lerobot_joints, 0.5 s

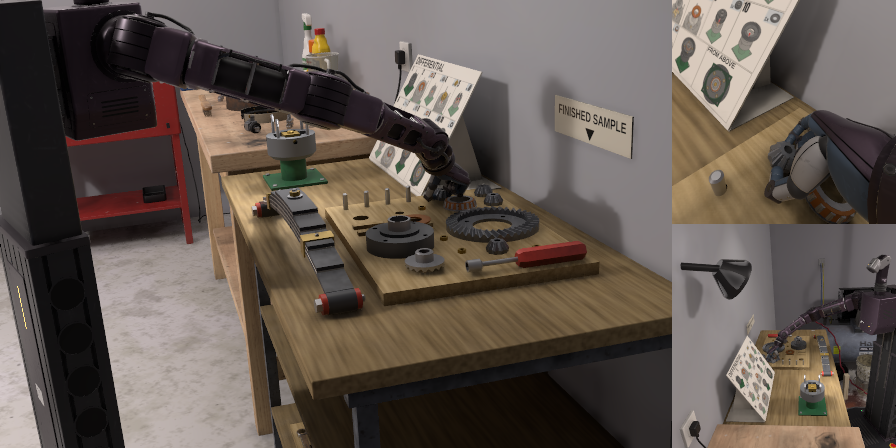R joints 67 35 -93 45 114 -25 0, 654 -214 25, 1 41 -91, 100 -1 1, 20, tips 14 16 91, 14 60 91, 6 38 53, -9 35 47, -18 35 43. Torso joints 720. Base. Camera -407 -1486 514, 50 81 -31, 83 -55 -7
{"j1.pos": 66.8, "j2.pos": 34.7, "j3.pos": -92.9, "j4.pos": 45.1, "j5.pos": 114.3, "j6.pos": -25.1, "j7.pos": 0.1, "grip.pos": 25, "thumb_x.pos": 14.0, "thumb_y.pos": 15.9, "thumb_z.pos": 90.9, "index_x.pos": 13.9, "index_y.pos": 59.8, "index_z.pos": 91.4, "middle_x.pos": 5.6, "middle_y.pos": 38.1, "middle_z.pos": 52.6, "ring_x.pos": -8.8, "ring_y.pos": 35.4, "ring_z.pos": 47.3, "little_x.pos": -18.1, "little_y.pos": 34.7, "little_z.pos": 42.6, "t1.pos": 720.2, "forward.pos": 0.0, "left.pos": 0.0, "turn_left.pos": 0.0}

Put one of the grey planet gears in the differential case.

{"j1.pos": 82.1, "j2.pos": 31.9, "j3.pos": -122.7, "j4.pos": 56.9, "j5.pos": 85.0, "j6.pos": -19.9, "j7.pos": 43.2, "grip.pos": 7, "thumb_x.pos": 12.0, "thumb_y.pos": 21.0, "thumb_z.pos": 88.9, "index_x.pos": 14.9, "index_y.pos": 51.9, "index_z.pos": 89.5, "middle_x.pos": 5.6, "middle_y.pos": 38.1, "middle_z.pos": 52.7, "ring_x.pos": -8.8, "ring_y.pos": 36.4, "ring_z.pos": 46.3, "little_x.pos": -17.9, "little_y.pos": 34.8, "little_z.pos": 42.7, "t1.pos": 718.9, "forward.pos": 0.0, "left.pos": -0.1, "turn_left.pos": 0.0}
